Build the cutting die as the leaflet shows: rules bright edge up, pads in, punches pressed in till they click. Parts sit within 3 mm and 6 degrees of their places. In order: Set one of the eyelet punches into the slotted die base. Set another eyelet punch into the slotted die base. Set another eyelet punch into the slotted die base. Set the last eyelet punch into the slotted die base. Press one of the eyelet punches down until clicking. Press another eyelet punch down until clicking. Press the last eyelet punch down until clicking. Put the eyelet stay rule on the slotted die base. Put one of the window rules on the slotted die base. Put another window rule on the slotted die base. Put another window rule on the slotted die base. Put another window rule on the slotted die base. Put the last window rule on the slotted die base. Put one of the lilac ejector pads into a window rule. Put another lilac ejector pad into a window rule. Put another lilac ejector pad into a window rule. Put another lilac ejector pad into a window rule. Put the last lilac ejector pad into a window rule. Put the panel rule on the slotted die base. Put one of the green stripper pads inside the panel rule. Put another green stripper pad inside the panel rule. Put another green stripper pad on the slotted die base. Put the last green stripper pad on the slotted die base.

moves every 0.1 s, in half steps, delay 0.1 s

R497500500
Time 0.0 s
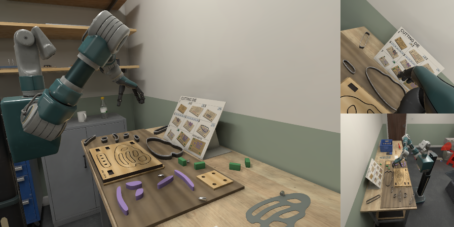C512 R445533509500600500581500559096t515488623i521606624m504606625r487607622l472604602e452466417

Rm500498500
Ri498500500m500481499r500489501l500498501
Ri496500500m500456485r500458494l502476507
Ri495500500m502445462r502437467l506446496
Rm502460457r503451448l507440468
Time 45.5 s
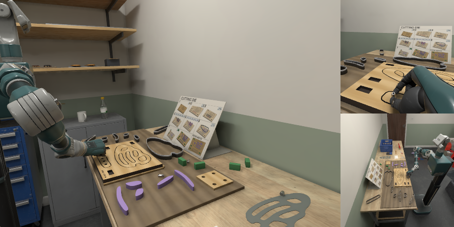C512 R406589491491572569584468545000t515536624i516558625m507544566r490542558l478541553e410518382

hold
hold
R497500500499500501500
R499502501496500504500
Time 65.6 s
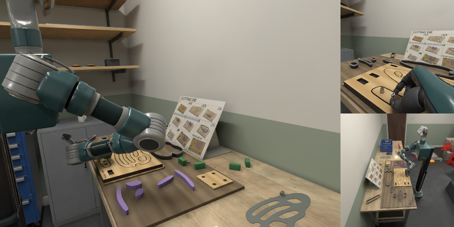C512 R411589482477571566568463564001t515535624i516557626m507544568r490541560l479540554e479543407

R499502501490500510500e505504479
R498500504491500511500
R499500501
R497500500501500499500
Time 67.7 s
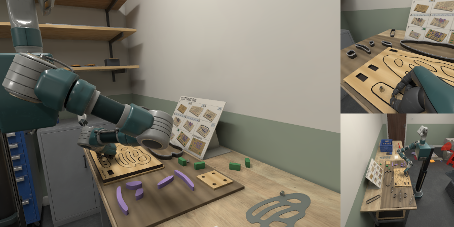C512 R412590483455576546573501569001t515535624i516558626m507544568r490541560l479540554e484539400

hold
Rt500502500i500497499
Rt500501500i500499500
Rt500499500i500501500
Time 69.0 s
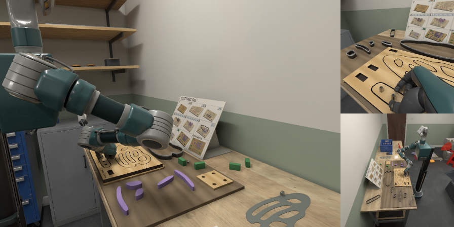C512 R412589483455576546573501569010t515529624i515565626m506544572r490540565l479539559e484539400

Rm500500502r500500501
Rm500500502
Rm500500502
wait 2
R500468500
R511440495499502499500e520464503
R546440479496510496500e532448481
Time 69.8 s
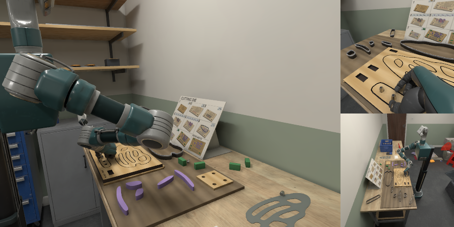C512 R412585483455576546573501569010t515529624i515566626m506544574r490540566l479539559e486536400

R582458462492520494500i500499499e537446449
R605476451490526493500e535450423
R612490447489526491500e528450416
R615496447489526491500e523448413
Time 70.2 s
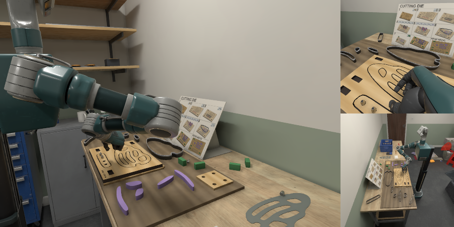C512 R431578474466581547582501557010t515529624i515564625m506544574r490540566l479539559e493525386

R615498447488528493500e516450414
R615498447486528494500e508452415
R615498447486528494500e503454418
R615498447486528494500e498454425
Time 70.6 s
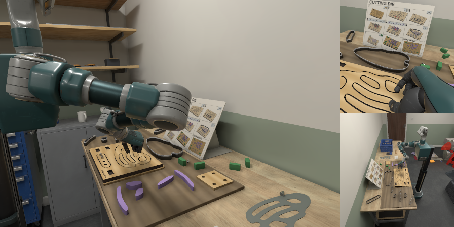C512 R457578463479587545592501539010t515529624i515564625m506544574r490540566l479539559e495515368

R616498449486528494500e495456433
R616498449486528494500e492460439
R615498447485528495500e490464446
R615496447484528498500e489468453
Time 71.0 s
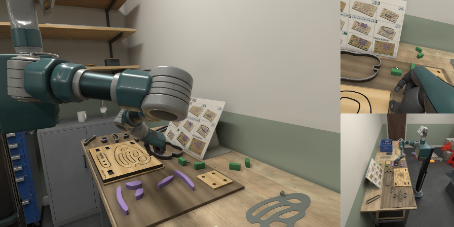C512 R483578452491591539598501520010t515529624i515564625m506544574r490540566l479539559e494506355

R616496449484528498500e490472460
R616498449486526497500e491476470
R615498450484526498500e495478483
R616498449486528500500e497480491
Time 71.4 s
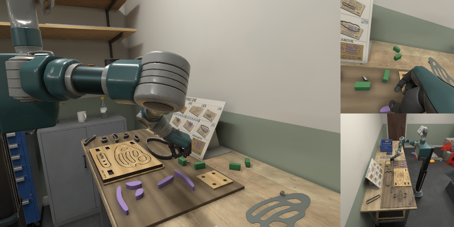C512 R506578442499595531600501502010t515529624i515564625m506544574r490540566l479539559e492502349

R616496449486528500500
R616496449484528501500
R616496449486528502500
R616496449486528502500e510492526
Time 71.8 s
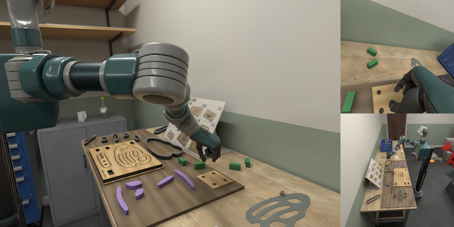C512 R535578429503598519598501480010t515529624i515564625m506544574r490540566l479539559e492499349

R616498449486528502500
R618496450486528502500
R615498450487528504500
R606500452487526504500
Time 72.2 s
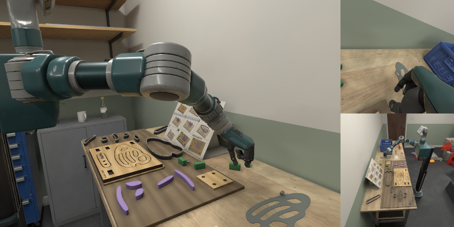C512 R561578418503600509592501460010t515529624i515564625m506544574r490540566l479539559e495499358

R598504455487524504500e516518581
R580526463490520504500
R559558475493514501500
R532576484494508500500
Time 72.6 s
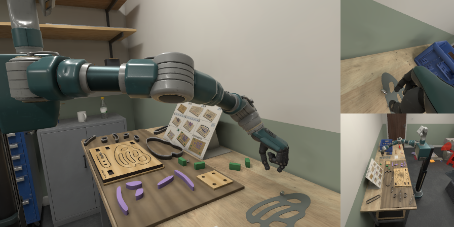C512 R581582409499600501584501446010t515529624i515564625m506544574r490540566l479539559e497506375

R509568495
R496544498
hold
hold
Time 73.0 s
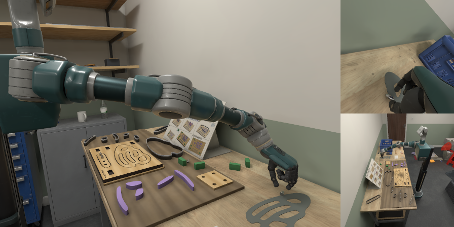C512 R585594407500600500583500444010t515529624i515564625m506544574r490540566l479539559e496514381

hold
R496500501
hold
Rt500499500i500501500
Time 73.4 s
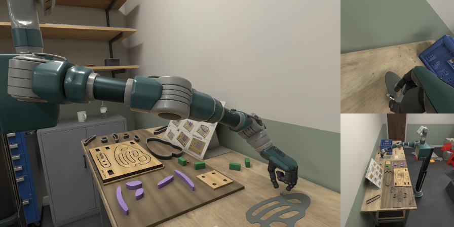C512 R584594407500600500583500444010t515529624i515564625m506544574r490540566l479539559e496514381

R494502503
R496506504501498499500
R496508504
R496508501
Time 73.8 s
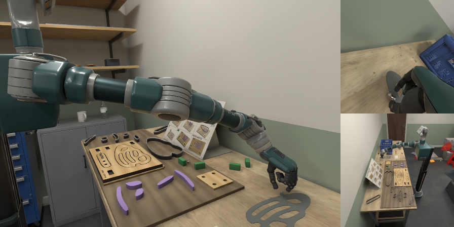C512 R585596408500600500583500444011t515528624i515565625m506544574r490540566l479539559e496515382

R494508503
R494508503
R496506501
R494506500
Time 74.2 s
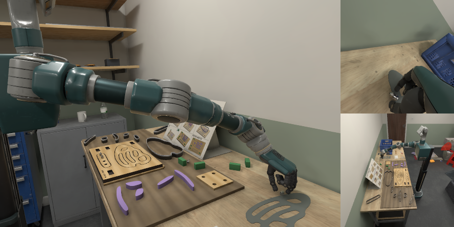C512 R585597408500600500583500444011t515528624i515565625m506544574r490540566l479539559e495516383

R496504498
R496504498
R494502500
R494498500
